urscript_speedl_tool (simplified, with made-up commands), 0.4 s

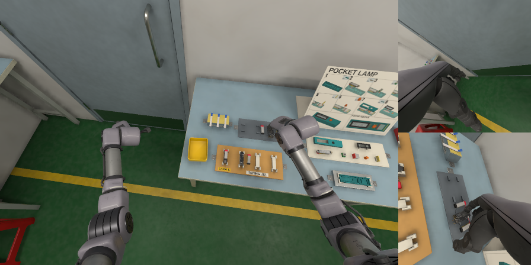R 369 763 336, 33 94 -9, -44 24 87, 39, tips 15 9 124, 24 83 126, 5 43 75, -11 40 66, -27 37 59. L -356 811 357, -20 98 -3, 60 10 -79, 96, tips 15 12 123, 26 -105 124, 5 -106 125, -16 -106 122, -40 -102 103. Base. Camera 1644, 0 91 42, 100 0 0

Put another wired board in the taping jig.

right: speedl(in_tool([-0.017, 0.043, -0.007, 0.10, -0.15, 0.67]), a=5)
right: rq_move(152)
right: set_thumb([0.000, 0.000, 0.000])
right: set_index([0.000, 0.000, 0.000])
right: set_middle([0.000, 0.000, 0.000])
right: set_ring([0.000, 0.000, 0.000])
right: set_little([0.000, 0.000, 0.000])
left: speedl(in_tool([0.000, 0.000, 0.000, 0.00, 0.00, 0.00]), a=5)
left: rq_move(0)
left: set_thumb([0.000, 0.000, 0.000])
left: set_index([0.000, 0.000, 0.000])
left: set_middle([0.000, 0.000, 0.000])
left: set_ring([0.000, 0.000, 0.000])
left: set_little([0.000, 0.000, 0.000])
set_base([0.000, 0.000, 0.000])
